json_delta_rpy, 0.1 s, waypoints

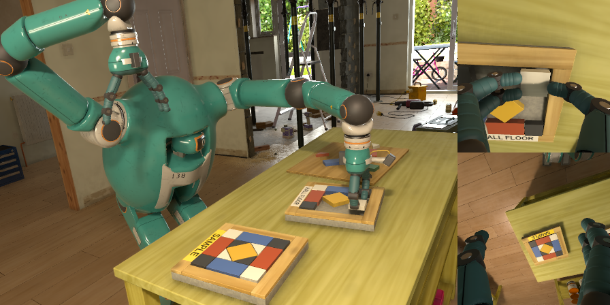R 357 -257 326, 0 0 -100, 0 100 0, 126, tips 0 -75 146, 12 74 147, -12 74 147. L 694 123 45, 0 0 -100, 40 -92 0, 31, tips 0 26 130, 12 -22 130, -12 -22 130. Base. Camera 1192 -651 468, -76 59 -28, 64 76 -10

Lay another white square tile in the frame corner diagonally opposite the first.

{"right": {"position": {"x": -0.7, "y": 0.3, "z": 1.0}, "rotation": {"roll": 0.1, "pitch": -0.1, "yaw": 0.0}}, "left": {"position": {"x": 2.3, "y": -4.8, "z": -0.4}, "rotation": {"roll": 0.0, "pitch": -0.2, "yaw": 0.0}, "grip": 0.13, "thumb": {"thumb_x": 0.0, "thumb_y": -7.1, "thumb_z": -3.3}, "index": {"index_x": 0.0, "index_y": 5.8, "index_z": -2.2}, "middle": {"middle_x": 0.0, "middle_y": 5.8, "middle_z": -2.2}}, "base": {"forward": -0.1, "left": 0.6, "turn_left": 0.0}}
